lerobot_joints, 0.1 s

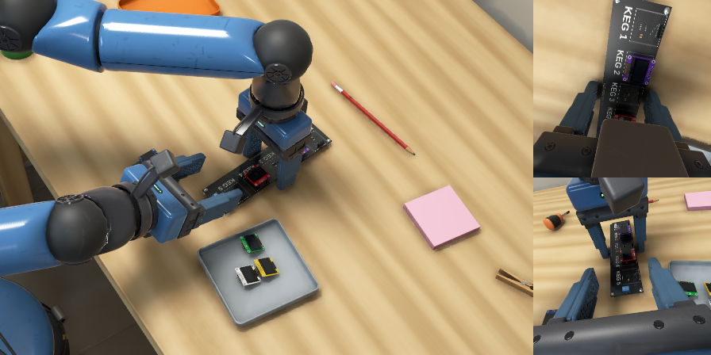R joints -39 15 69 49 -29 124, 522 241 909, 43 81 -40, 89 -46 0, 64. L joints 14 24 71 0 -95 49, 570 333 863, 0 0 -100, 88 -47 0, 62. Torso joints 744. Camera 761 -370 1844, -15 56 -81, 93 35 7
{"right_j1.pos": -38.5, "right_j2.pos": 15.3, "right_j3.pos": 68.9, "right_j4.pos": 49.4, "right_j5.pos": -29.0, "right_j6.pos": 124.3, "right_grip.pos": 68, "left_j1.pos": 13.5, "left_j2.pos": 24.4, "left_j3.pos": 71.0, "left_j4.pos": 0.1, "left_j5.pos": -95.2, "left_j6.pos": 48.5, "left_grip.pos": 66, "t1.pos": 744.3}

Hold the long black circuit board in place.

{"right_j1.pos": -38.5, "right_j2.pos": 15.3, "right_j3.pos": 68.9, "right_j4.pos": 49.4, "right_j5.pos": -29.0, "right_j6.pos": 124.3, "right_grip.pos": 68, "left_j1.pos": 13.5, "left_j2.pos": 24.4, "left_j3.pos": 71.8, "left_j4.pos": 0.1, "left_j5.pos": -96.0, "left_j6.pos": 48.5, "left_grip.pos": 66, "t1.pos": 744.4}
